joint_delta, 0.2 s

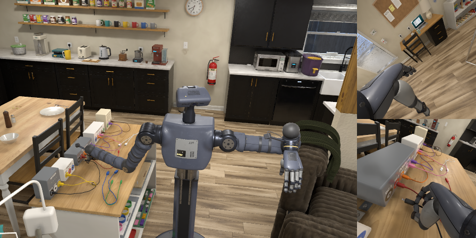R joints -14 23 110 74 -28 -75 85, -210 -735 32, -3 -33 -94, -100 8 0, 0, tips 18 37 106, 20 53 108, 7 45 63, -10 43 57, -22 42 51. L joints 8 88 34 111 90 -95 20, 410 452 472, 0 0 -100, -100 0 0, 96, tips 15 12 123, 21 -106 124, 4 -106 125, -13 -107 122, -28 -104 102. Torso joints 803. Base. Camera 1430 78 1198, -90 -9 -42, -11 99 4

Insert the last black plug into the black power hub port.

R491532498449495510508501t501505498i501495497m500500501r500499501l500500500 B500500500
